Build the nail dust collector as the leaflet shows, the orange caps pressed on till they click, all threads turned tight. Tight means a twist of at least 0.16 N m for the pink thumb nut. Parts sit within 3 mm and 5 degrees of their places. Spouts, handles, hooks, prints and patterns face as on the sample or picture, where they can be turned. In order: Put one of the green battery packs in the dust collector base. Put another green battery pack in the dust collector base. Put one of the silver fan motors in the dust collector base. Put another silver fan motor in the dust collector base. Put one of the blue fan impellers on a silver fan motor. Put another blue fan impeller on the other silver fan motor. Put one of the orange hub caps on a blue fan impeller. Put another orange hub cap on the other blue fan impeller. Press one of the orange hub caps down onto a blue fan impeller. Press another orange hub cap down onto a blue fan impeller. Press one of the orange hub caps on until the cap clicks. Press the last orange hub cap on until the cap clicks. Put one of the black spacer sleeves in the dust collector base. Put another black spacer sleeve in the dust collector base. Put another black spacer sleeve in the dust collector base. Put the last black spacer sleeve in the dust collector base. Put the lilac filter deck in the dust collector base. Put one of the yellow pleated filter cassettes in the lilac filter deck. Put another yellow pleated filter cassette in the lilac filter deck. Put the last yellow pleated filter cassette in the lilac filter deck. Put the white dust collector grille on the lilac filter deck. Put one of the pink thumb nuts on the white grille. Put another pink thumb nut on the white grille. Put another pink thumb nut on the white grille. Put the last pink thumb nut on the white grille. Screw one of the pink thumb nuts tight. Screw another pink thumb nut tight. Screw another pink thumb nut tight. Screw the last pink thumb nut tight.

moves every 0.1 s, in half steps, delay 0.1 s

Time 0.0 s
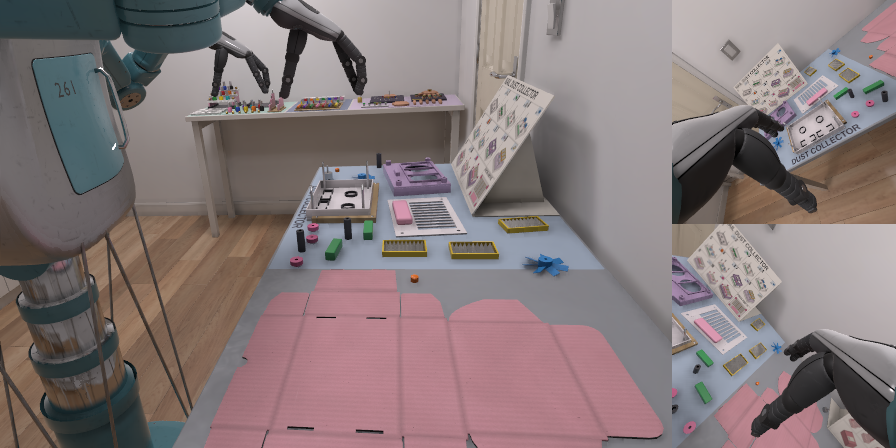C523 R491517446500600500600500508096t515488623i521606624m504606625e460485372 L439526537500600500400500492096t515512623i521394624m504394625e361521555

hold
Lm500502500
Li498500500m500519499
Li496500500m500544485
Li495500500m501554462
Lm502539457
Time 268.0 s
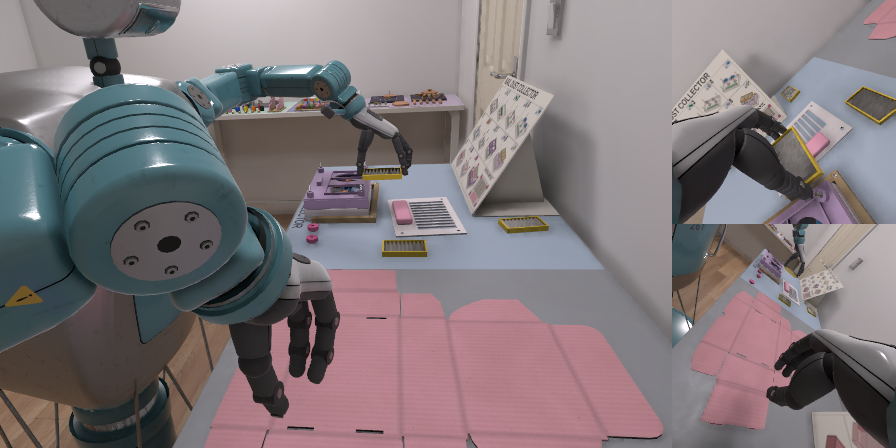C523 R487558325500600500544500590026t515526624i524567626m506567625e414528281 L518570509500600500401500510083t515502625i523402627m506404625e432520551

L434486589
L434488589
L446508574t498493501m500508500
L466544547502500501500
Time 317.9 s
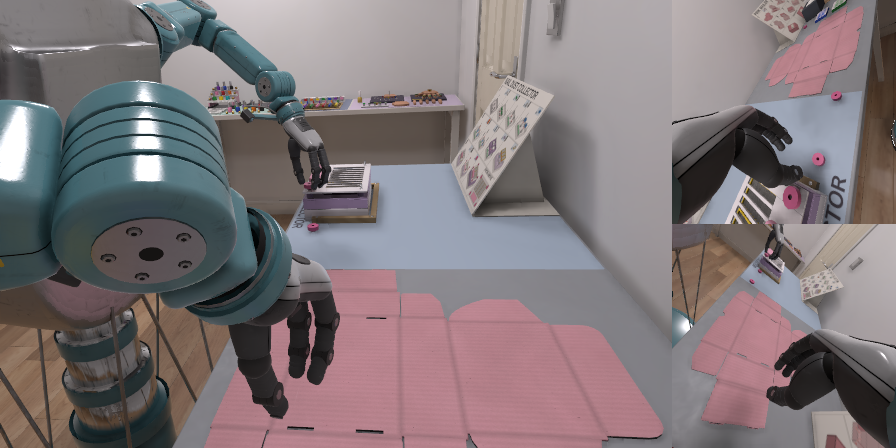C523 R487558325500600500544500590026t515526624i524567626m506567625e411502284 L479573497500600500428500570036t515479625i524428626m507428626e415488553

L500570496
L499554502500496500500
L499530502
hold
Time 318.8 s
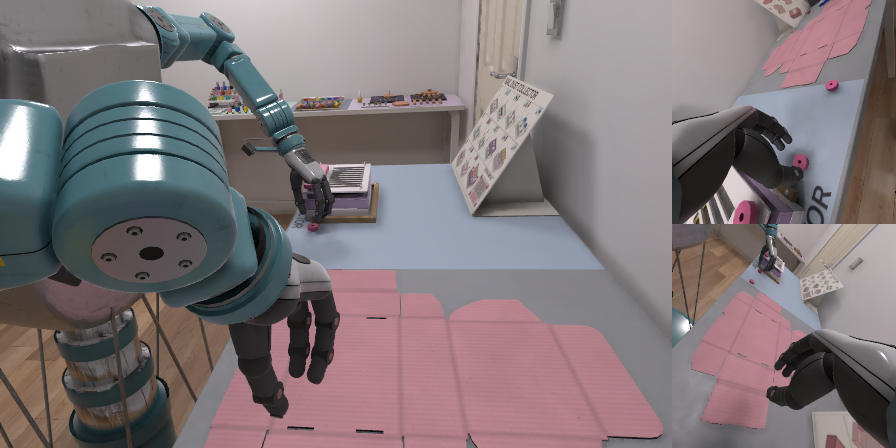C523 R487558325500600500544500590026t515526624i524567626m506567625e411502284 L479588494500600500424500565037t515480625i524427626m507427626e422497553

L501540503
L499532502t500496500i500503500m500504500
L499520502t500493500i500506500m500506500
Lm500506500
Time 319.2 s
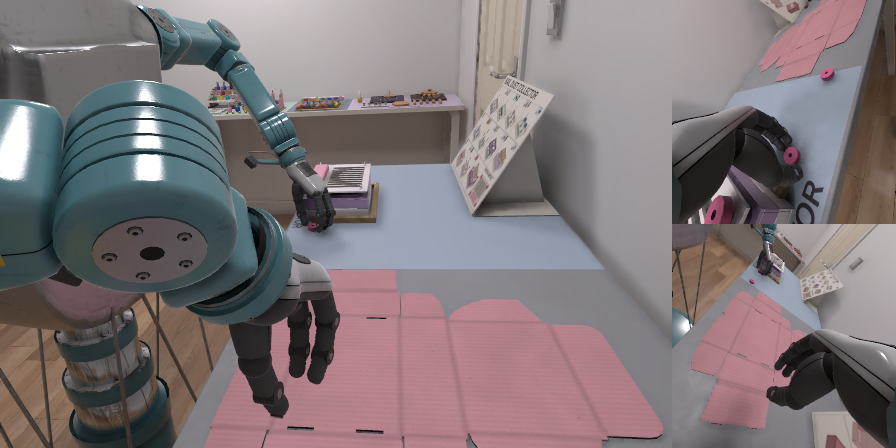C523 R487558325500600500544500590026t515526624i524567626m506567625e411502284 L479596495500600500424500565034t515478625i524429626m507429626e425501552

L500502500t500495500i500506500m500506500
Lt500495500i500506500m500506500
Lt500495500i500506500m500506500
Lt500494500i500506500m500506500
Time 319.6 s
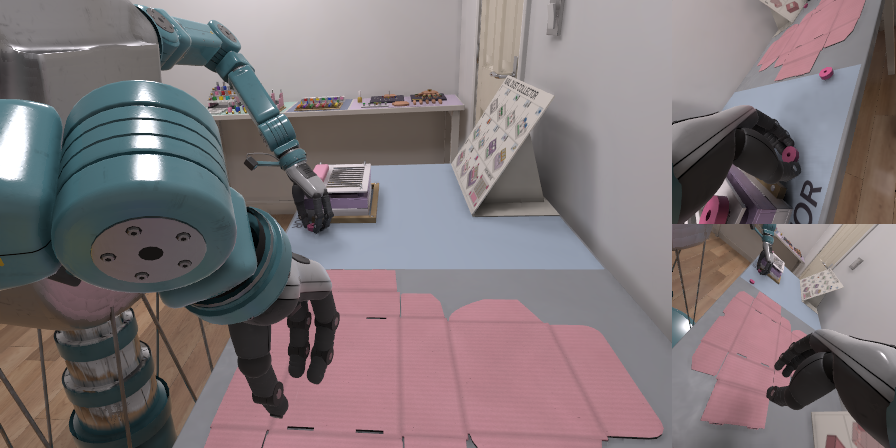C523 R487558325500600500544500590026t515526624i524567626m506567625e411502284 L479596494500600500424500565021t515472625i524436626m507437626e425501552

Lt501496499i499502499m500502499
Lt501491497i499503498m500503497
Lt501487496i499505498m499505497
L500486500t501486496
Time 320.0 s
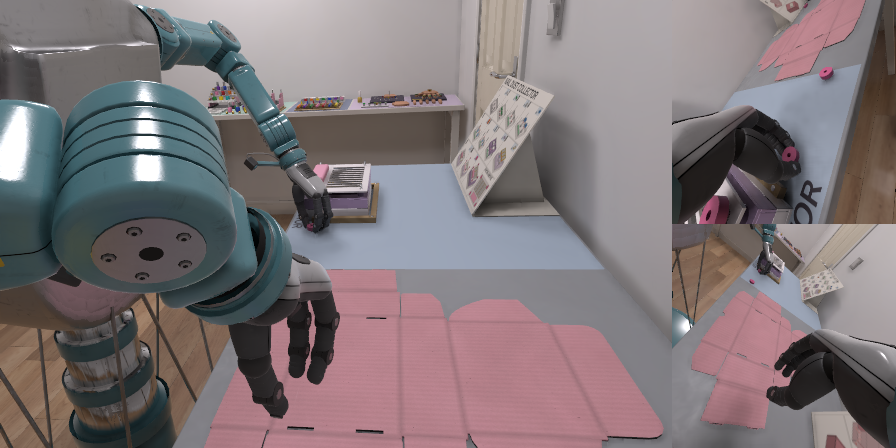C523 R487558325500600500544500590026t515526624i524567626m506567625e411502284 L479596495500600500424500565018t515471625i524437625m507438625e425501552

L500458500t501489497
L503428499t500492498i499505499m500504499
L502404501500498500500
L500396512e448444503
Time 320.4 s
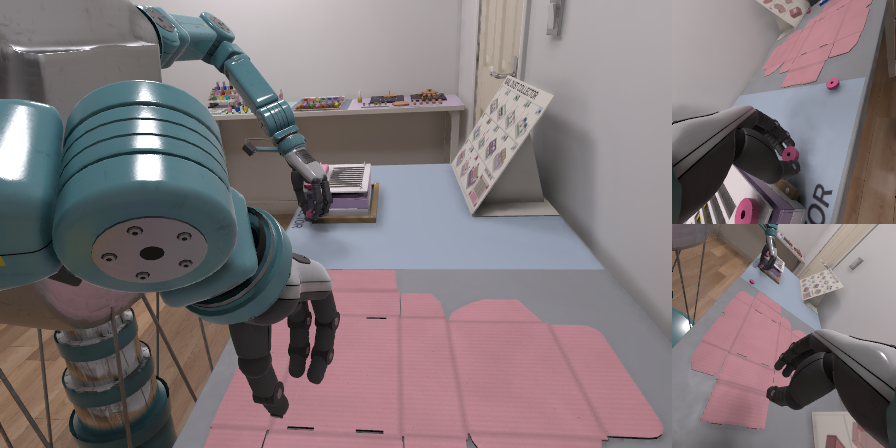C523 R487558325500600500544500590026t515526624i524567626m506567625e411502284 L480586494500600500424500565018t515471624i524437626m506438626e422497553

L501400529500498500500
L502426556500496500500t501490498i499506498m500505498
L504464588t501489497
L505490608t501488497e462474493
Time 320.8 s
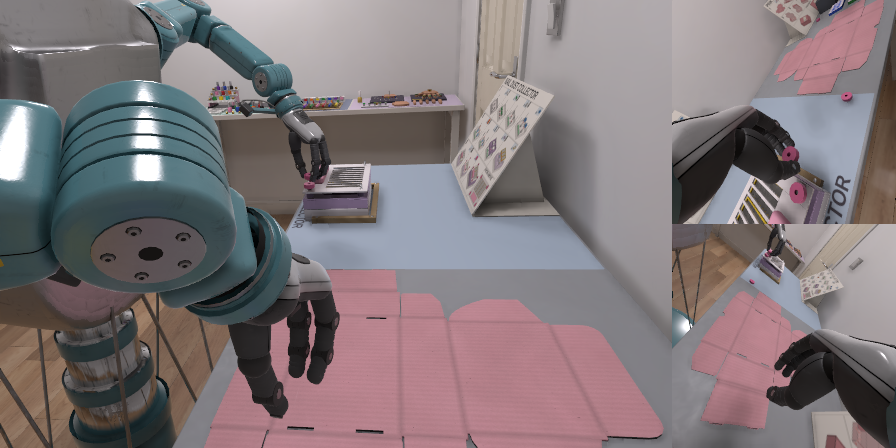C523 R487558325500600500544500590026t515526624i524567626m506567625e411502284 L480567503500600500422500563018t515471624i524438626m506438626e411484553

L506502613500498500500t501489497e463502498
L506506613498496499500t501488497i499506498m500505498
L506508613500496500500
L505508612
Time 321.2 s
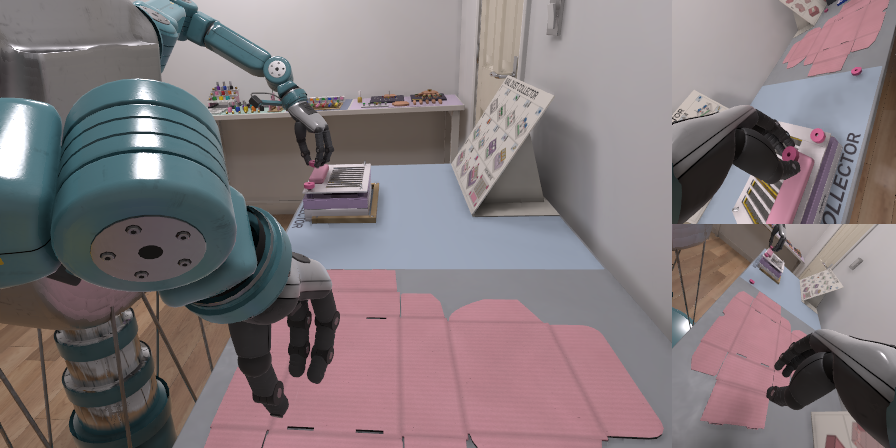C523 R487558325500600500544500590026t515526624i524567626m506567625e411502284 L481568527500600499421501561018t515471624i524438625m506439626e403483552

L505508612502498501500
L506508610500496500500
L505508605501496498500
L504512583503496499500
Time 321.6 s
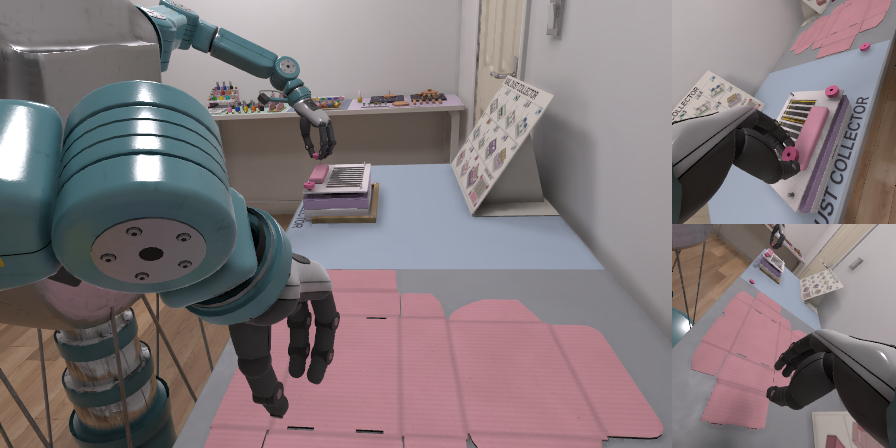C523 R487558325500600500544500590026t515526624i524567626m506567625e411502284 L482569550500600499420501559017t515471624i524438625m507438626e403488553

L502520553
L503520525
L501512510t500492498i499504499m500504498
hold
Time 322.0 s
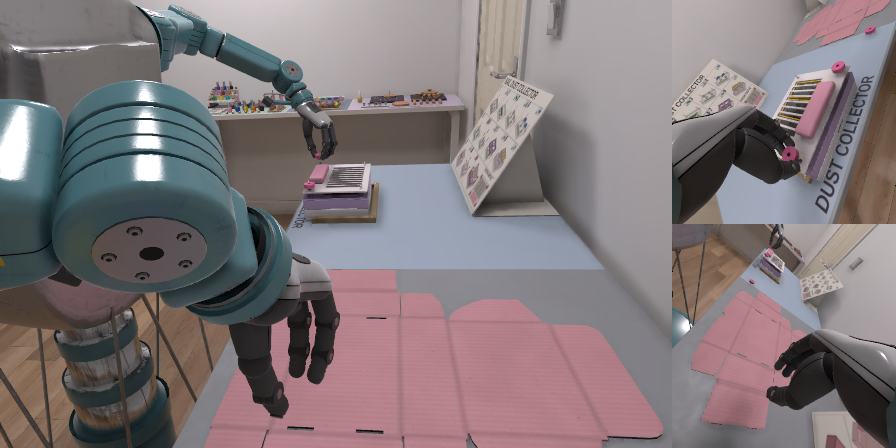C523 R487558325500600500544500590026t515526624i524567626m506567625e411502284 L482573560500600500419500558018t515471624i524437625m507438626e407491553

hold
hold
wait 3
L500504500
L499510502
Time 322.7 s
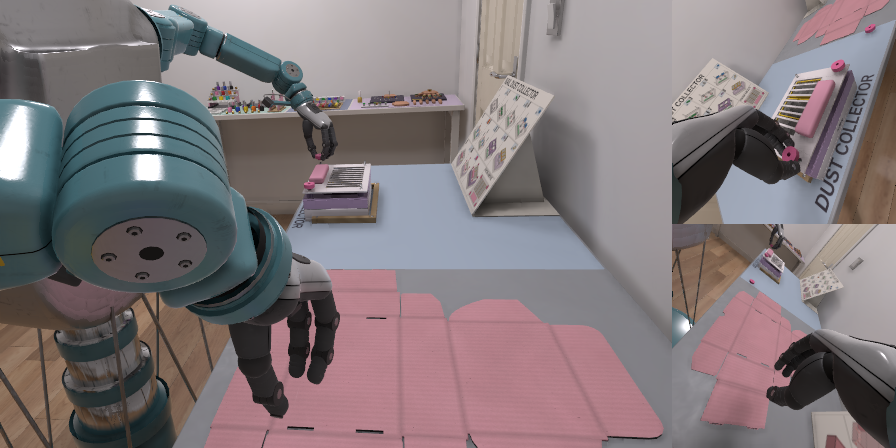C523 R487558325500600500544500590026t515526624i524567626m506567625e411502284 L482573561500600500419500558018t515471624i524437625m507438625e407491553

L499514502
L500512500
hold
L500504500497500501500
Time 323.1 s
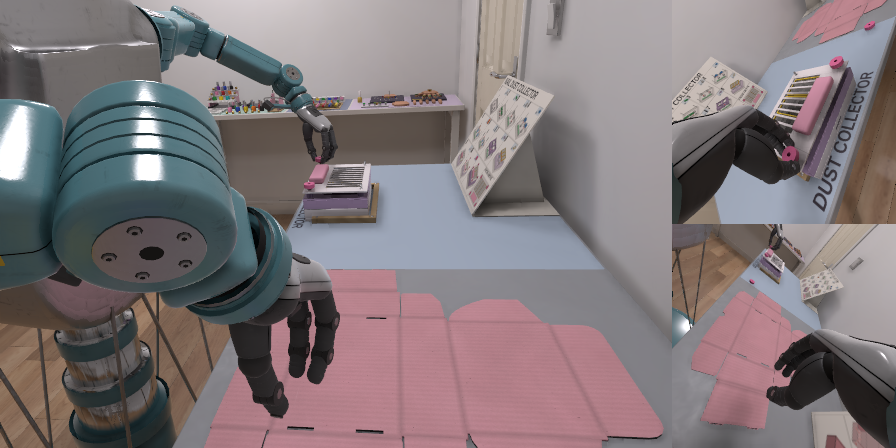C523 R487558325500600500544500590026t515526624i524567626m506567625e411502284 L482575561500600500419500558018t515471624i524437625m507438625e408492553

hold
L500500500500500500500
hold
hold
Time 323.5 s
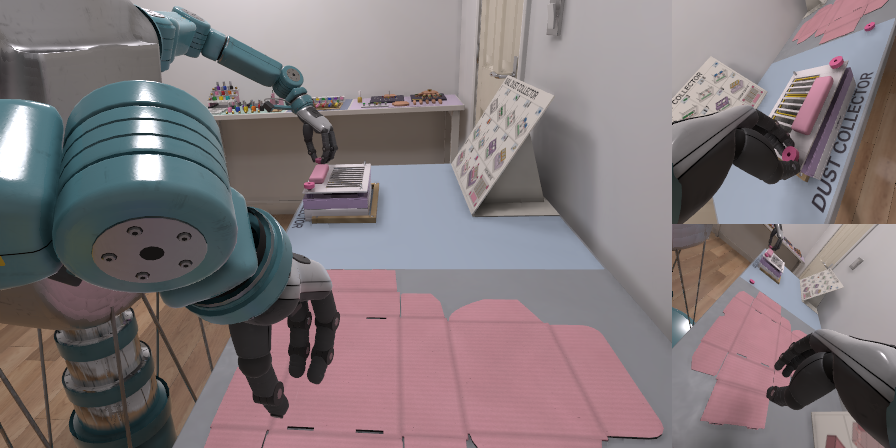C523 R487558325500600500544500590026t515526624i524567626m506567625e411502284 L482576561500600499419501558018t515471624i524437625m507438625e408492553

L500506500
L500512500
hold
hold
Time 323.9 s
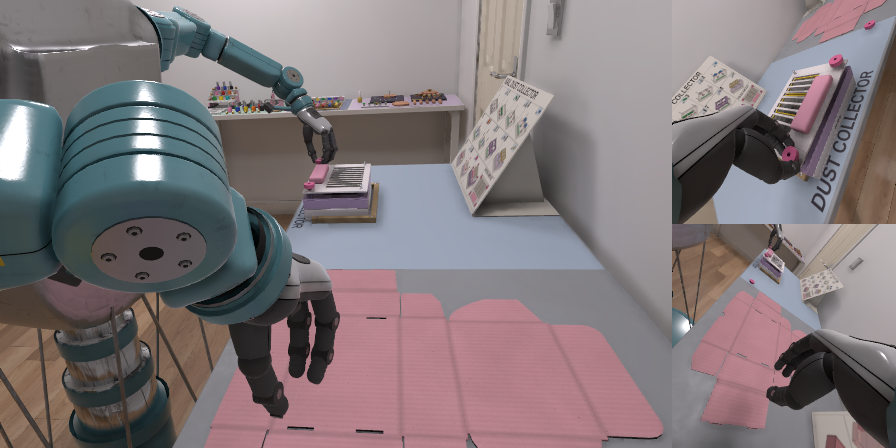C523 R487558325500600500544500590026t515526624i524567626m506567625e411502284 L482577561500600499419501558018t515471624i524437625m507438625e409493553

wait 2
Lt501494498i499504499m500503499
Lt500498500i500501500m500501500
L500498500t500501500i500499500m500499500
Lt500501500i500499500m500499500
Lt500502500i500498500m500498500
Lt500502500i500497500m500498500
Lt500504500i500495500m500494500
Lt500503500
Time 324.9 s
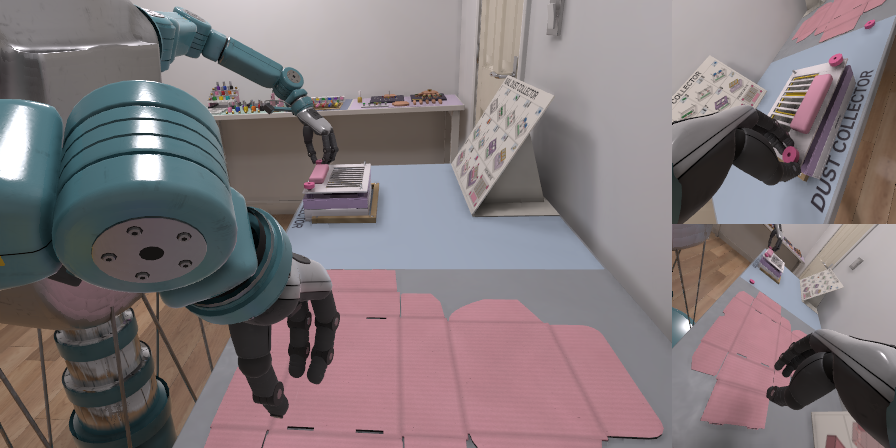C523 R487558325500600500544500590026t515526624i524567626m506567625e411502284 L482577561500600499419501558023t514473624i524434626m507436626e409493553

Lt501501500
hold
L499484497
L499458490
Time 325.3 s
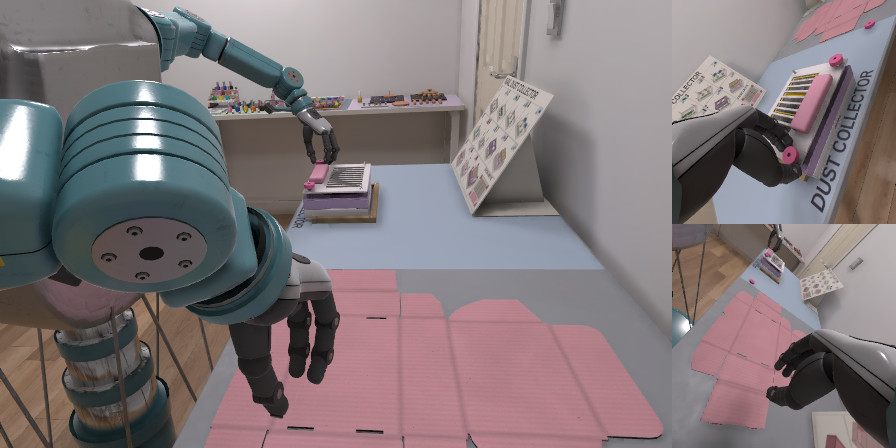C523 R487558325500600500544500590026t515526624i524567626m506567625e411502284 L482577561500600499419501558030t515476624i524430626m507431626e409493553

L495450463500506500500
L493460429500518500500i500501500m500501500
L493478403500526500500t500504500i500496500m500496500
L493494391500528500500
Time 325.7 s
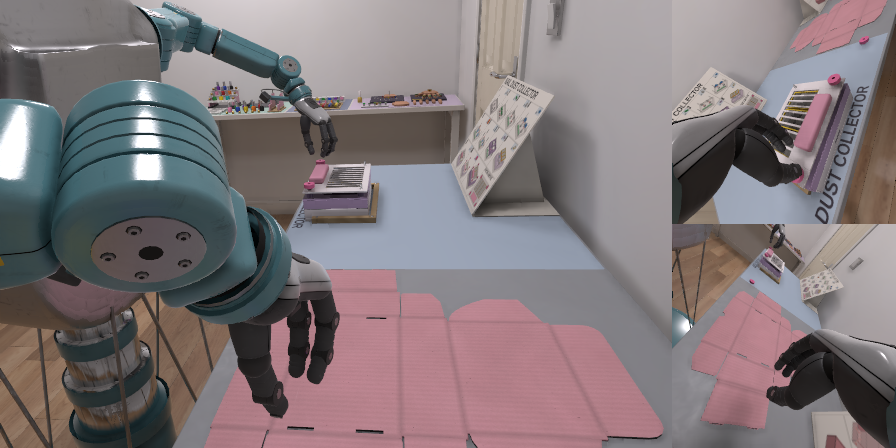C523 R487558325500600500544500590026t515526624i524567626m506567625e411502284 L481568553500600500422500563030t515476624i524431626m507431626e404489553

L491504388500528500500
L491506388497526501500
L491504388497526501500
L490504389500528500500
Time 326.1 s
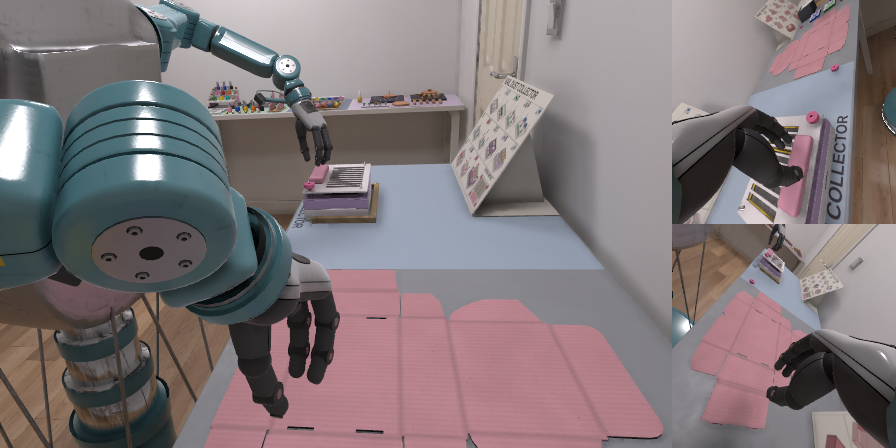C523 R487558325500600500544500590026t515526624i524567626m506567625e411502284 L480568530500600500436500577037t515479624i524427626m507427626e404487553

L490506389500526500500
L491506388498526499500
L491504388498524499500
L491504388500522500500
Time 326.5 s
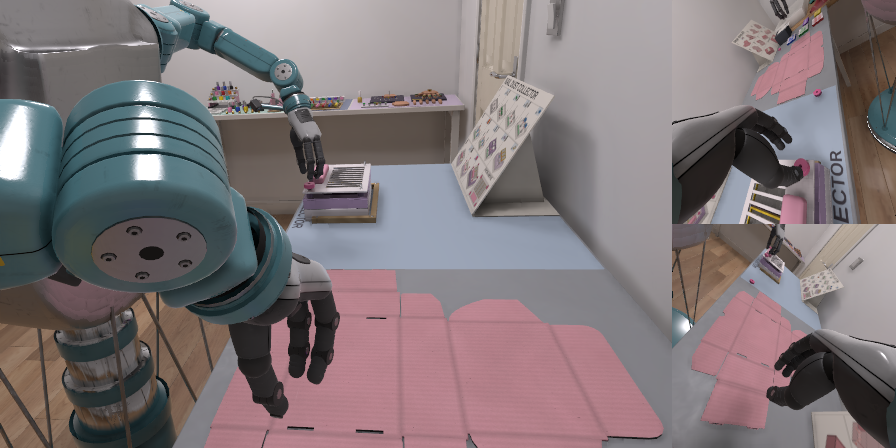C523 R487558325500600500544500590026t515526624i524567626m506567625e411502284 L478569506500600500452500588038t515479624i524426626m507427626e411489553

L493504389499522502500
L491506390497522501500
L490506389498522499500
L488504388500522500500
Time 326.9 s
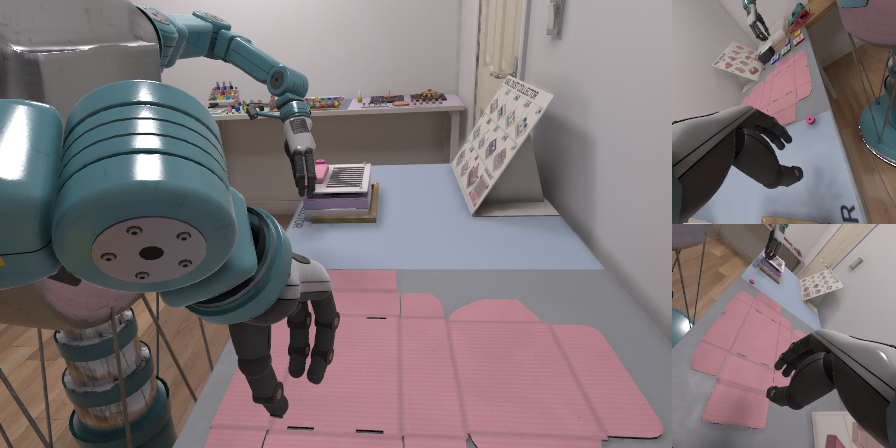C523 R487558325500600500544500590026t515526624i524567626m506567625e411502284 L476570482500600500467500595038t515479624i524426626m507427626e423496553

L491508390500522500500
L492516393500522500500e593560457
L493540417500522500500
L497568456500522500500
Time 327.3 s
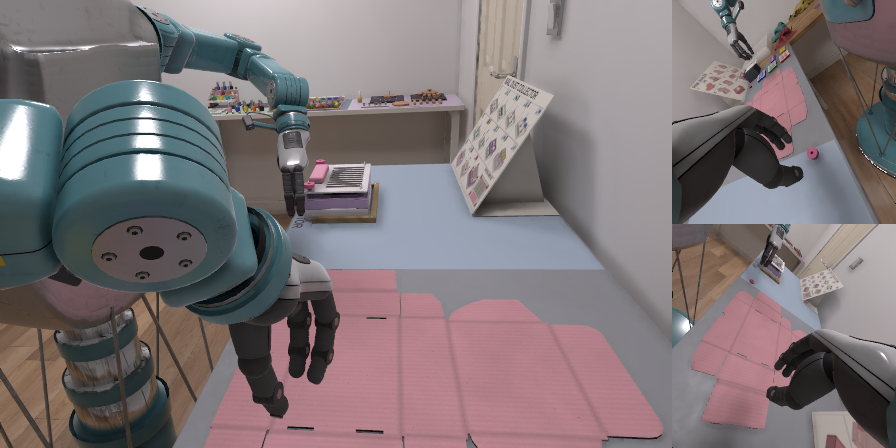C523 R487558325500600500544500590026t515526624i524567626m506567625e411502284 L474573459500600500483500599038t515479624i524426626m507427626e442509546

L498576485498516499500
L498562499498508499500
L499536502
L500514500
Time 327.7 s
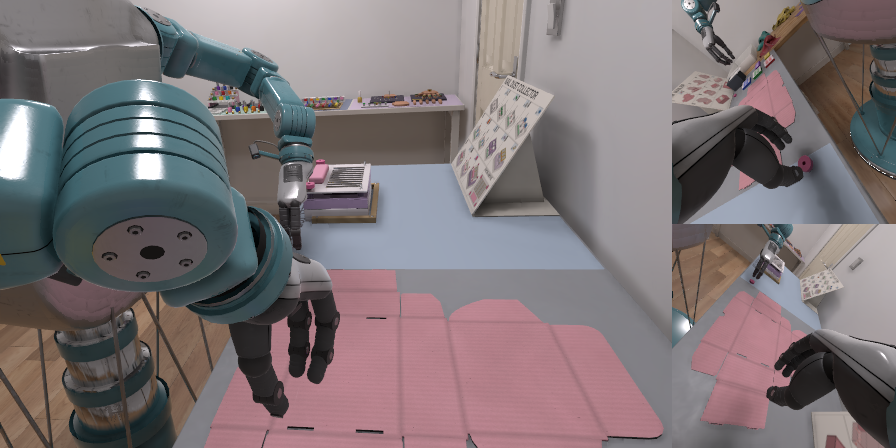C523 R487558325500600500544500590026t515526624i524567626m506567625e411502284 L473586453500600500495500600038t515479624i524426626m507427626e448518540

hold
hold
L500500500
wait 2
L502518501
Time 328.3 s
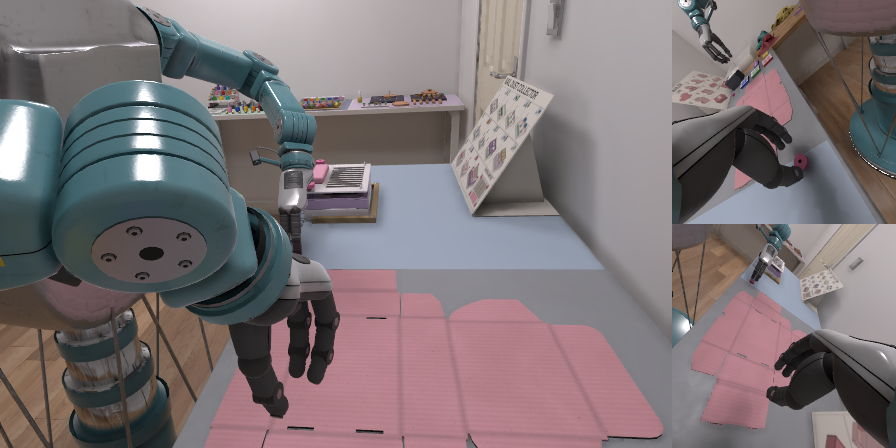C523 R487558325500600500544500590026t515526624i524567626m506567625e411502284 L473588453500600500495500600038t515479624i524426626m507427626e448518540

L502534501
L502538501
L499532502t500496500i500504500m500504500
L500520500t500494500i500507500m500506500
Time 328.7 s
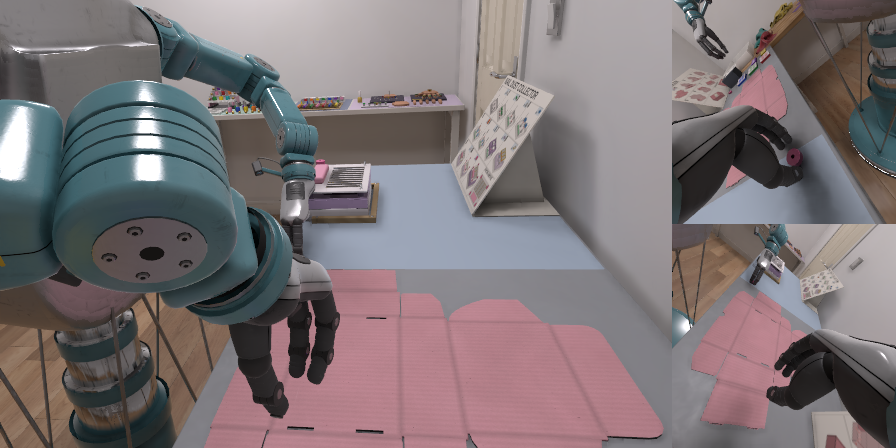C523 R487558325500600500544500590026t515526624i524567626m506567625e411502284 L474594453500600500495500600037t515479624i524427626m507427626e449521539

L500510500t500494500m500506500
Lt500495500i500507500m500506500
Lt500496500i500507500m500506500
Lt500495500i500507500m500506500
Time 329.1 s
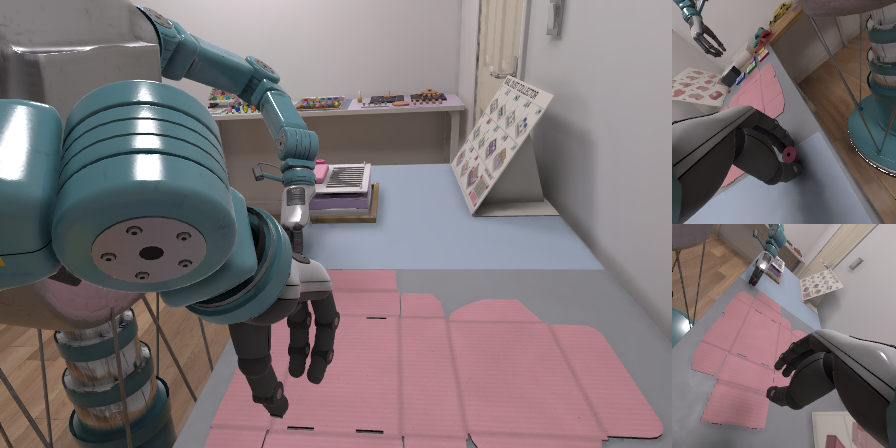C523 R487558325500600500544500590026t515526624i524567626m506567625e411502284 L474596453500600500495500600023t515473625i524435626m507435626e449522539

Lt500499500i500502500m500506500
Li499501499m500507499
Lt500494498i499505498m499502498
Lt501488497i499507498m499503498
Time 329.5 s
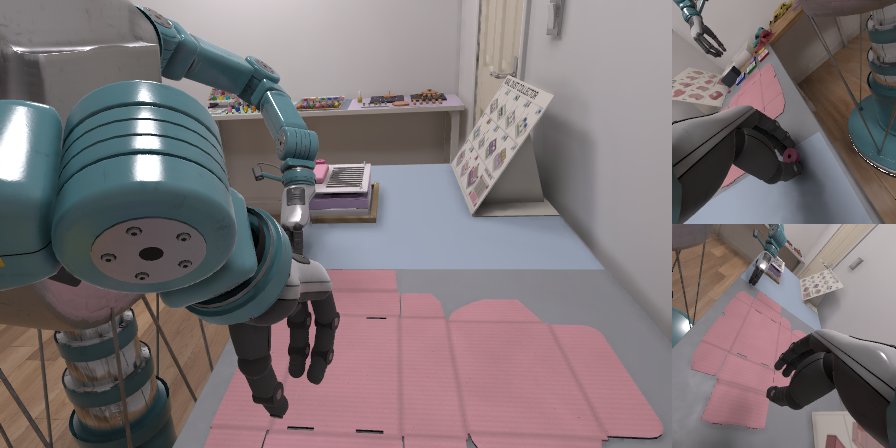C523 R487558325500600500544500590026t515526624i524567626m506567625e411502284 L474596453500600500495500600020t515474625i524438626m507440626e449522539

L499486502t501489497i499505499m499502498
L500460500t501489498i499506499m500503499
L507440511500498500500
L520432532500496500500i499507498
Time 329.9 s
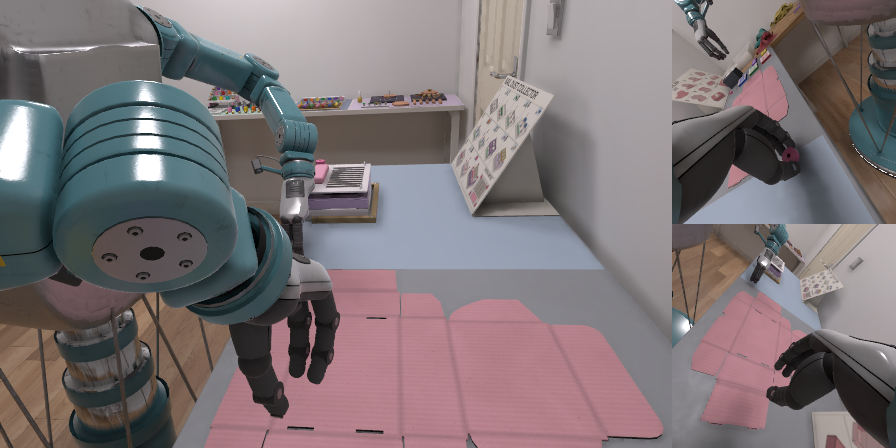C523 R487558325500600500544500590026t515526624i524567626m506567625e411502284 L474591454500600500495500600018t515472624i524438626m506439626e448520540

L536440556500496500500m500504498
L547460575500496500500t501490497m500505498
L554474586500496500500t501488497
L557480593500496500500i498507498
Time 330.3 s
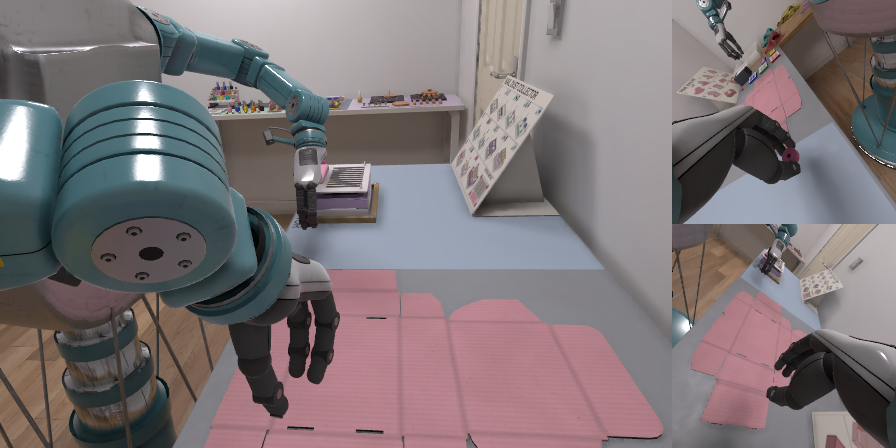C523 R487558325500600500544500590026t515526624i524567626m506567625e411502284 L482580467500600500492500600018t515472625i524439626m507439625e443511545

L558480591500494500500
L556478590t502487497i499508498
L556478590500496500500
L558478591500494500500i499508497
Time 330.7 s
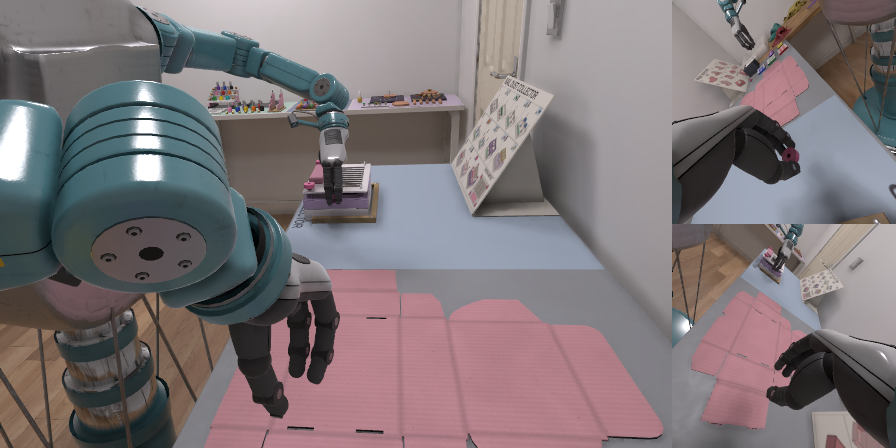C523 R487558325500600500544500590026t515526624i524567626m506567625e411502284 L494575486500600499489501599017t514471625i524439626m507439625e438506548

L555480589502494501500
L552482583502494501500
L543490567e515494495
L527506543501496498500e512496496
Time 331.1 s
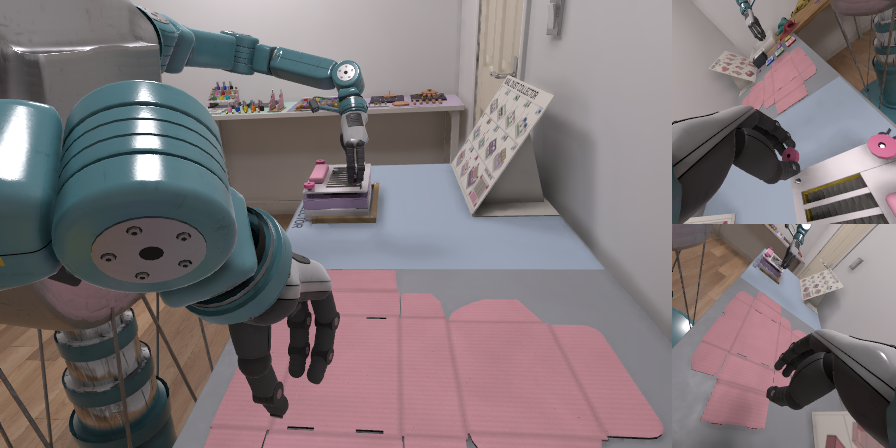C523 R487558325500600500544500590026t515526624i524567626m506567625e411502284 L505571504499600499484501599017t514471625i525439626m507439625e439506548

L514512523e507504497
L505510508
hold
hold
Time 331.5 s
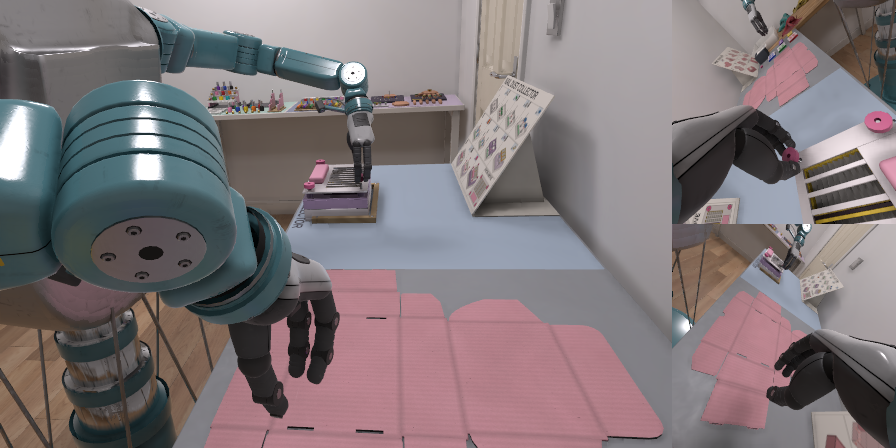C523 R487558325500600500544500590026t515526624i524567626m506567625e411502284 L508573508500600499483501599017t514471625i525439626m507439625e441506547

hold
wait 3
L498506499
L498512499499500502500
L498514499
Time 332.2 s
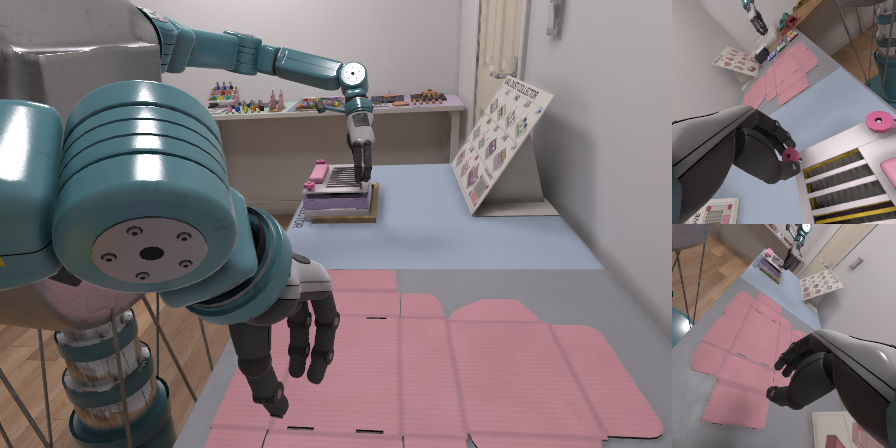C523 R487558325500600500544500590026t515526624i524567626m506567625e411502284 L508573508500600500483500599017t514471625i525439626m507439625e441506547

L500514500
Lt503487496i498508498
hold
hold
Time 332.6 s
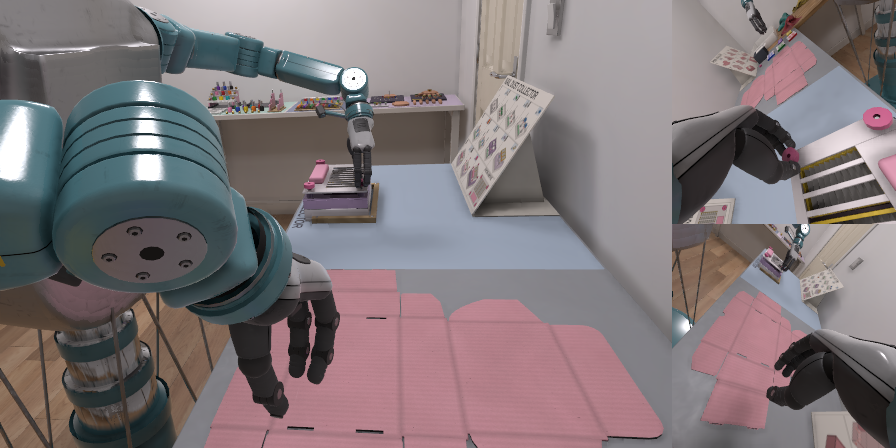C523 R487558325500600500544500590026t515526624i524567626m506567625e411502284 L507576508499600499483501599017t515471625i525439626m507439625e441507547

L500506500
L498510499
L498508499
hold
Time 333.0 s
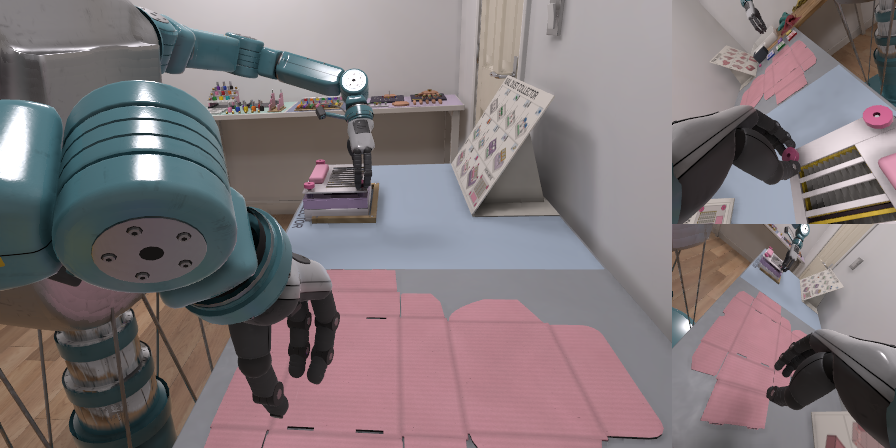C523 R487558325500600500544500590026t515526624i524567626m506567625e411502284 L507577508500600499483501599017t515471624i525439626m507439625e441507547

L498502499
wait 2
Lt501493499i499504499m500503499
L498500499t500499500i500500501m500501500
Lt500501500i500499500m500499500
Lt500501500i500498500m500498500
Lt500502500i500498500m500497500
Lt500502500i500497500m500497500
Lt500505499i500492499m500492499
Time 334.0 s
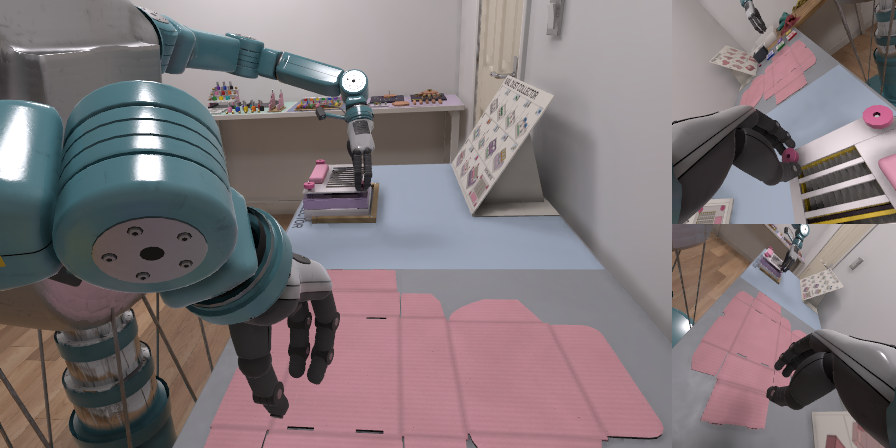C523 R487558325500600500544500590026t515526624i524567626m506567625e411502284 L507577508500600499483501599022t515474625i525437626m506437626e441507547

Lt500503500i499494499m500494500
Lt500501500
R509504494500506500500t500495500i500505500m500505500 L502490501t500498500
R525514483500520500500t500494500i500506500m500506500 L502468501
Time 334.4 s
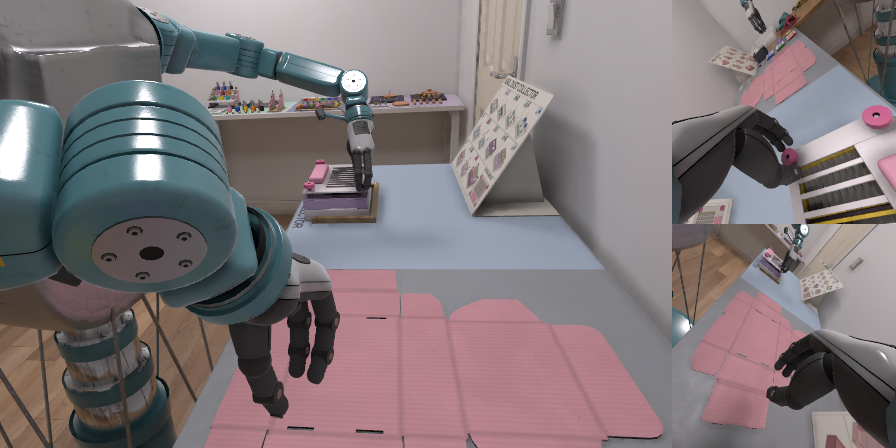C523 R487558325500600500544500590026t515526624i524567626m506567625e411502284 L507577508499600499483501599032t515478624i524431626m506430625e441507547

R538524474500532500500 L498448492m500501500
R545528470500536500500 L495436471500498500500
R548528469500538500500 L492436452500494500500
R549528467500538500500 L491448440500492500500
